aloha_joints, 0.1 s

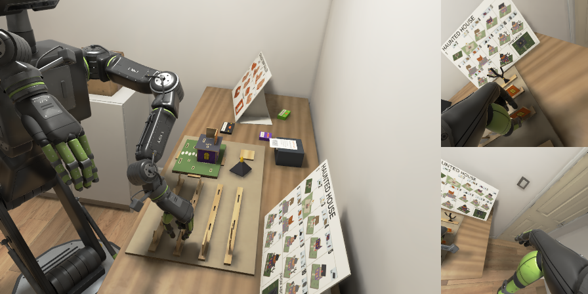R joints 102 46 -65 95 -107 97 -135, 534 -229 428, 0 0 -100, 100 0 0, 96, tips 15 -12 123, 21 106 124, 4 106 125, -13 107 122, -28 104 102. L joints 89 6 -119 75 57 -69 110, 577 31 64, -1 0 -100, -91 -42 1, 8, tips 15 -31 124, 15 -63 125, 7 -44 74, -10 -40 66, -22 -39 60. Torso joints 453. Base. Camera 1039 -524 806, -45 73 -52, 83 56 7
[1.557, 0.106, -2.074, 1.316, 1.002, -1.208, 1.916, 0.08, 0.015, -0.031, 0.124, 0.015, -0.063, 0.125, 0.007, -0.044, 0.074, -0.010, -0.040, 0.066, -0.022, -0.039, 0.060, 1.773, 0.796, -1.136, 1.660, -1.868, 1.699, -2.365, 1.00, 0.015, -0.012, 0.123, 0.021, 0.106, 0.124, 0.004, 0.106, 0.125, -0.013, 0.107, 0.122, -0.028, 0.104, 0.102, 0.453, 0.000, 0.000, 0.000]

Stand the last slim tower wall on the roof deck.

[1.557, 0.111, -2.074, 1.316, 1.001, -1.206, 1.913, 0.08, 0.015, -0.031, 0.124, 0.015, -0.063, 0.125, 0.006, -0.044, 0.074, -0.010, -0.040, 0.066, -0.021, -0.039, 0.059, 1.773, 0.796, -1.136, 1.660, -1.868, 1.699, -2.365, 1.00, 0.015, -0.012, 0.123, 0.021, 0.106, 0.124, 0.004, 0.106, 0.125, -0.013, 0.107, 0.122, -0.028, 0.104, 0.102, 0.453, 0.000, 0.000, 0.000]
